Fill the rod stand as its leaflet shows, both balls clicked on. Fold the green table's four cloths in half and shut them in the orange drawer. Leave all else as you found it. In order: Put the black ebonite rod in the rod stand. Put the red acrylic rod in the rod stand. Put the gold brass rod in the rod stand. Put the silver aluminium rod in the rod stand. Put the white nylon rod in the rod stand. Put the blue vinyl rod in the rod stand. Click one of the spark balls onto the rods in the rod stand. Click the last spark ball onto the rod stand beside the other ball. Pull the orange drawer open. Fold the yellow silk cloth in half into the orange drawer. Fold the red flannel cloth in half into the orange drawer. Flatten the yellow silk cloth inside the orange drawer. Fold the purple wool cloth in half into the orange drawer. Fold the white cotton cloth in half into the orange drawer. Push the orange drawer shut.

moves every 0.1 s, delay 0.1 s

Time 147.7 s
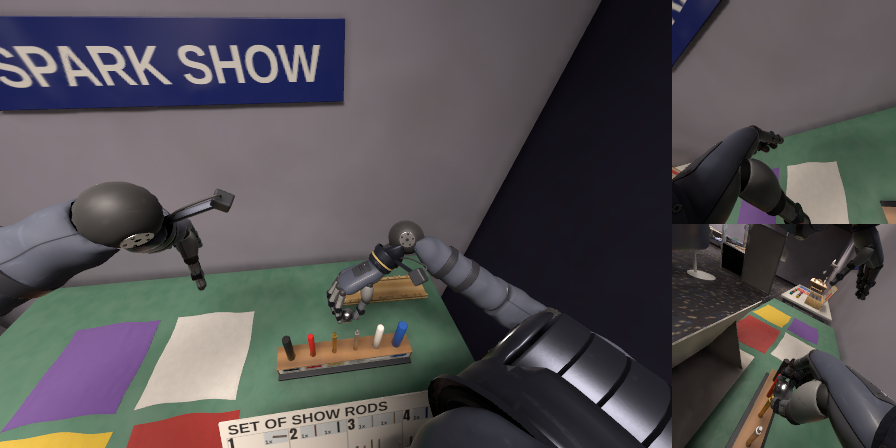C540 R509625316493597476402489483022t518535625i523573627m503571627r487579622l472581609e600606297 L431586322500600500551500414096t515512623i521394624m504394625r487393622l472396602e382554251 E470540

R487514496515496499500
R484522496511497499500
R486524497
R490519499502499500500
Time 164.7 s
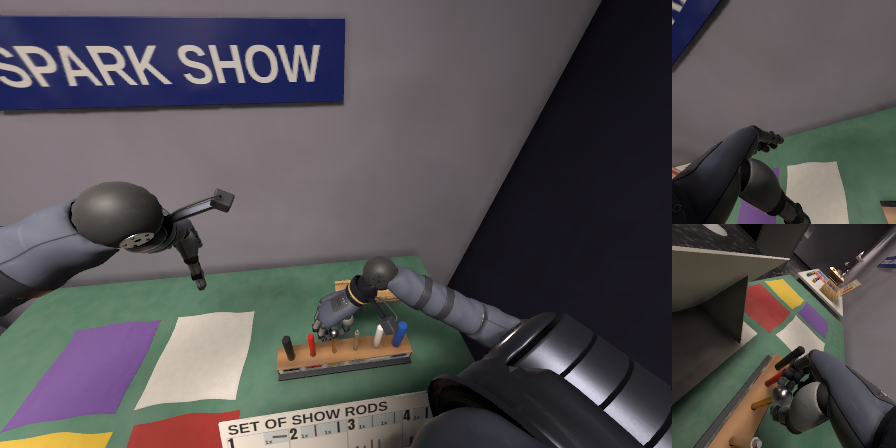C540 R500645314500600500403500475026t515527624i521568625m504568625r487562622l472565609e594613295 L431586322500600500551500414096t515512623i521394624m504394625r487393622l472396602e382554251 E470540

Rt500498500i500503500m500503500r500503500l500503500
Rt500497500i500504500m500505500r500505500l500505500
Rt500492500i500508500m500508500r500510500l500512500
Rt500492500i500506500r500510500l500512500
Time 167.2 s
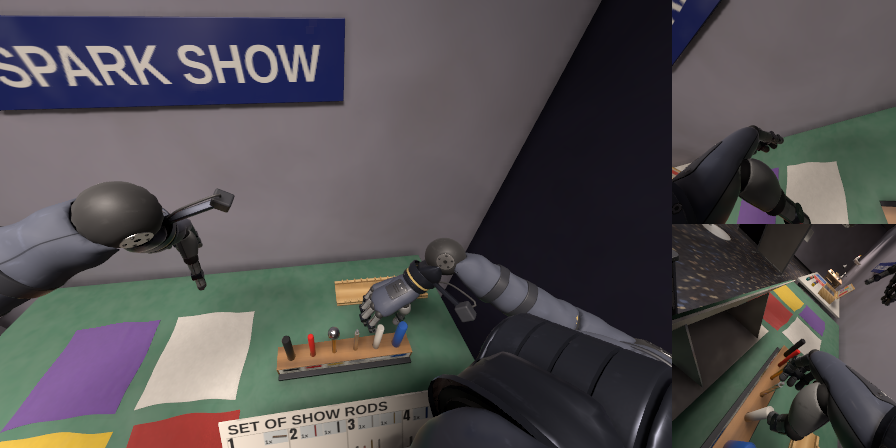C540 R532631314499600500403499475045t515517624i521577625m504577625r487578622l472580609e616596276 L431586322500600500551500414096t515512623i521394624m504394625r487393622l472396602e382554251 E470540

R546501499
R546501499
R545501499
R545501498
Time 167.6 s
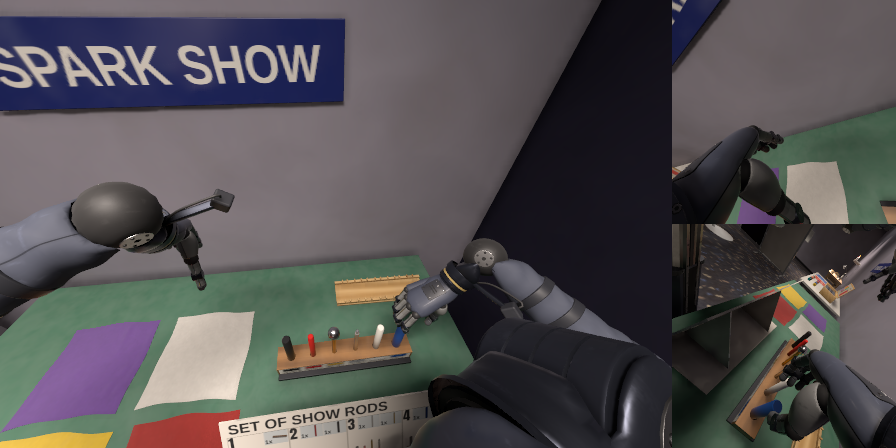C540 R551631314499600500403499475045t515517624i521577625m504577625r487578622l472580609e618596260 L431586322500600500551500414096t515512623i521394624m504394625r487393622l472396602e382554251 E470540

R545503495
R543507490
R536513481
R529518472
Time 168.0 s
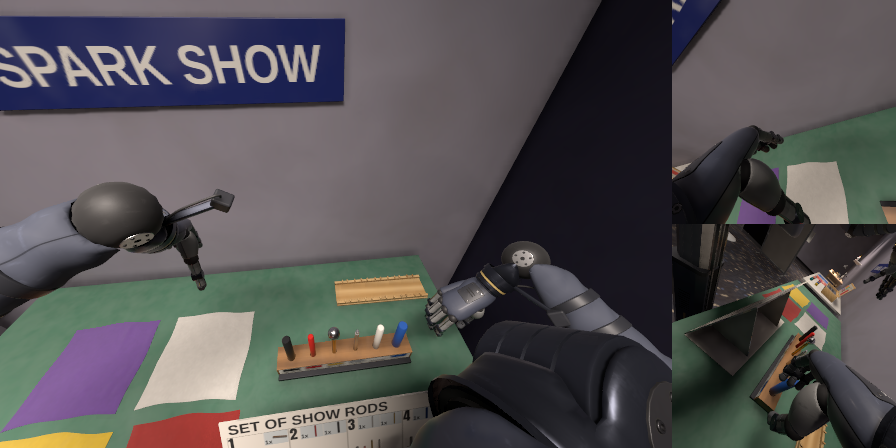C540 R570632312500600500403500475045t515517624i521577625m504577625r487578622l472580609e618594248 L431586322500600500551500414096t515512623i521394624m504394625r487393622l472396602e382554251 E470540

R523521467e484506459
R519522465e478511460
R517522465e478506462
R517522465
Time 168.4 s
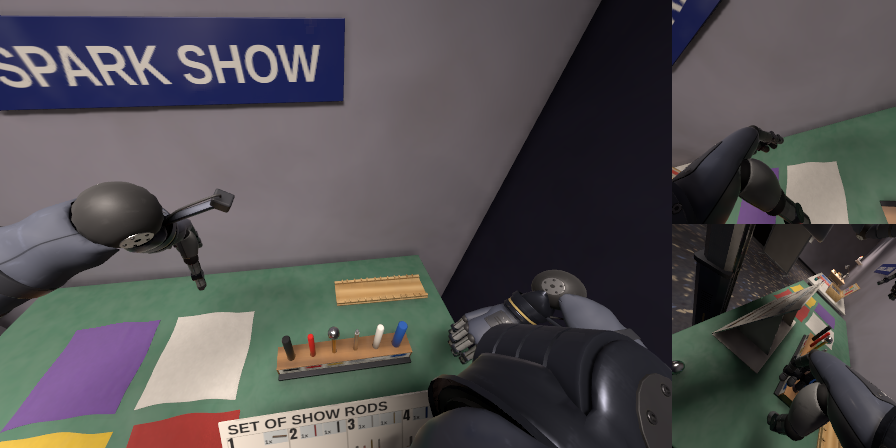C540 R581640299500600500403500475045t515517624i521577625m504577625r487578622l472580609e611596232 L431586322500600500551500414096t515512623i521394624m504394625r487393622l472396602e382554251 E470540

R516523464
R514524464
R511525464
R508525464
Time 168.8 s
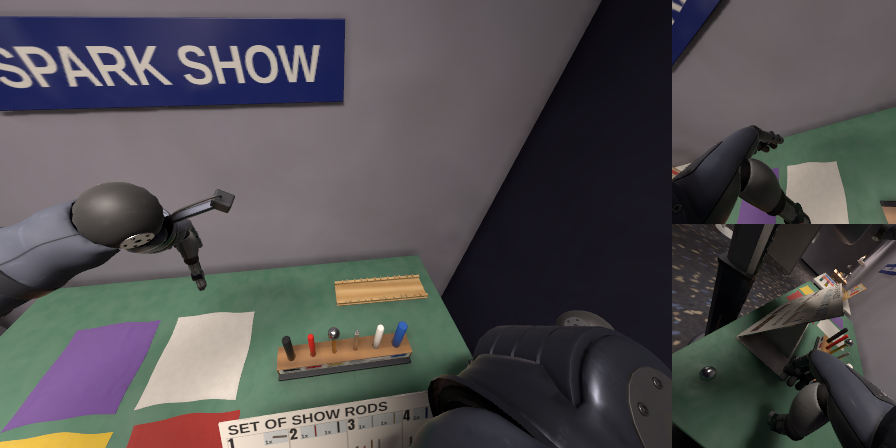C540 R588650284500600500403500475045t515517624i521577625m504577625r487578622l472580609e604594217 L431586322500600500551500414096t515512623i521394624m504394625r487393622l472396602e382554251 E470540

R505525464
R503526464
R502525466
R502522469
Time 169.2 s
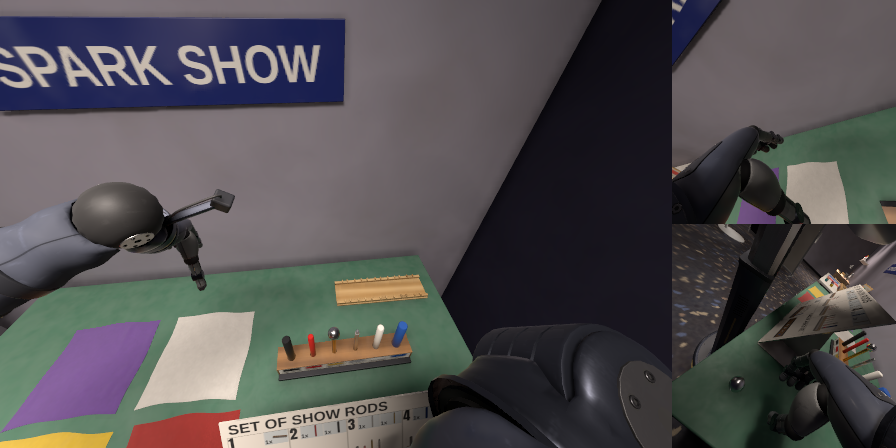C540 R591661268500600500403500475045t515517624i521577625m504577625r487578622l472580609e596592206 L431586322500600500551500414096t515512623i521394624m504394625r487393622l472396602e382554251 E470540

R502518475
R502513482
R501507490
hold
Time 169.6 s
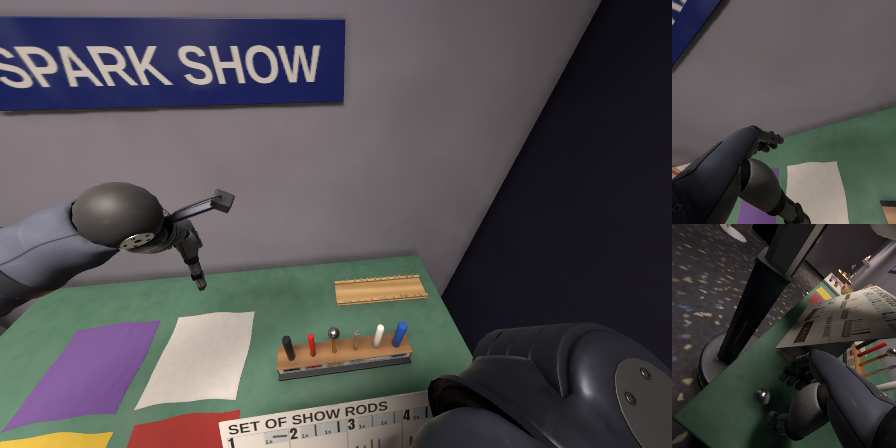C540 R592669257500600500403500475045t515517624i521577625m504577625r487578622l472580609e590590201 L431586322500600500551500414096t515512623i521394624m504394625r487393622l472396602e382554251 E470540

hold
hold
R500504500
R500509499
R500513497
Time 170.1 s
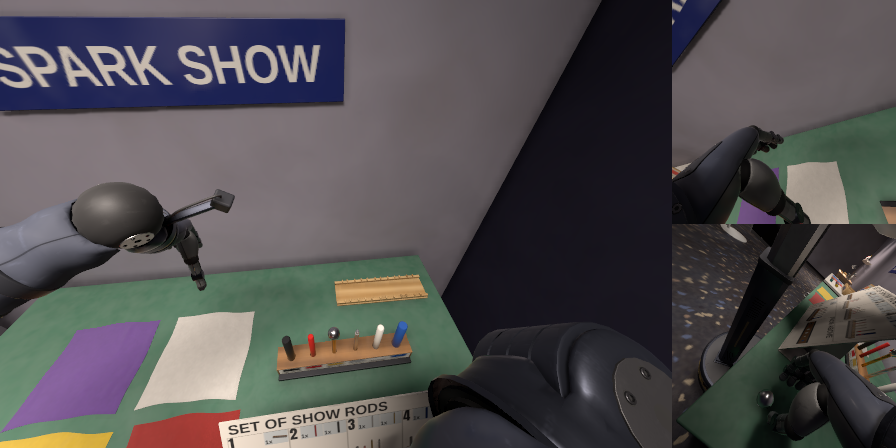C540 R592670256500600500403500475045t515517624i521577625m504577625r487578622l472580609e590590200 L431586322500600500551500414096t515512623i521394624m504394625r487393622l472396602e382554251 E470540

R500516497
R500516497
R500515497
R500512497
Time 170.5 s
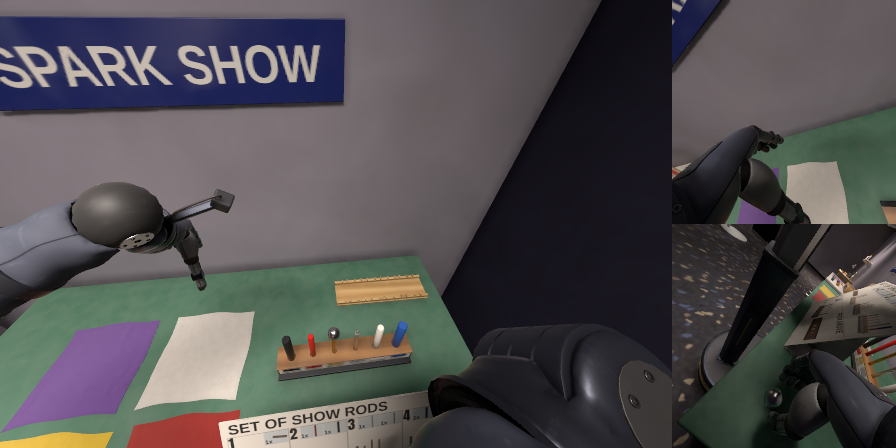C540 R592677255500600500403500475045t515517624i521577625m504577625r487578622l472580609e589593202 L431586322500600500551500414096t515512623i521394624m504394625r487393622l472396602e382554251 E470540

R500508498e496506501
R500504499
hold
hold
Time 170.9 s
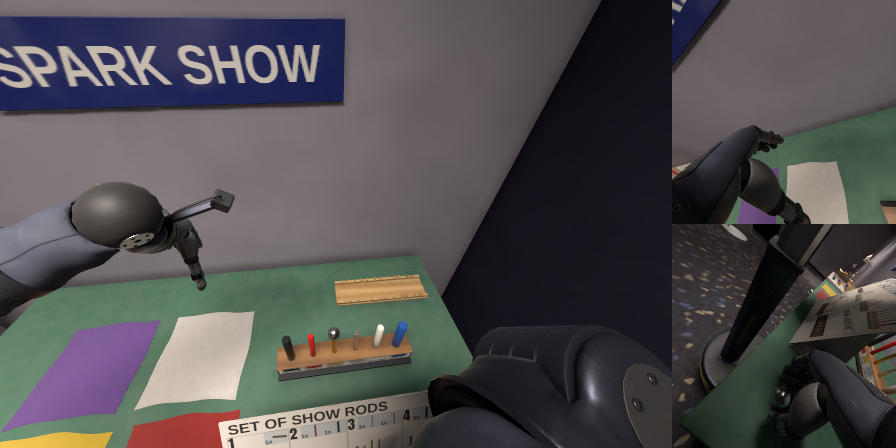C540 R592680254500600500403500475045t515517624i521577625m504577625r487578622l472580609e588595202 L431586322500600500551500414096t515512623i521394624m504394625r487393622l472396602e382554251 E470540

Rt500505500i500497500m500496500r500496500l500495500
Rt500506500i500496500m500495500r500495500
Ri500496500m500495500r500495500l500495500
Rt500504500i500496500m500495500r500495500l500495500
Rt500504500i500496500m500495500r500495500l500495500
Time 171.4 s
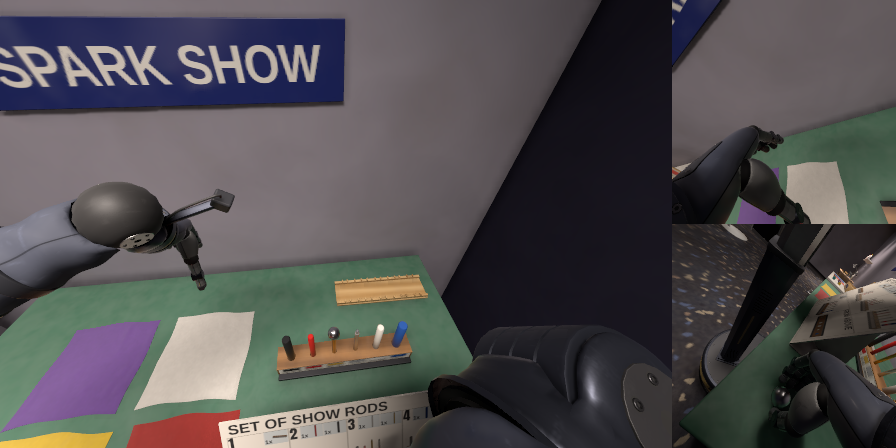C540 R592681254500600500403500475036t515522624i521573625m504572625r487573622l472575609e588595202 L431586322500600500551500414096t515512623i521394624m504394625r487393622l472396602e382554251 E470540

Rt500504500i500496500m500495500r500495500l500495500
Rt500504500i500496500m500495500r500495500l500495500
Rt500504500i500496501m500495500r500495500l500495500
Rt499500500m501500500r500495500l500495500
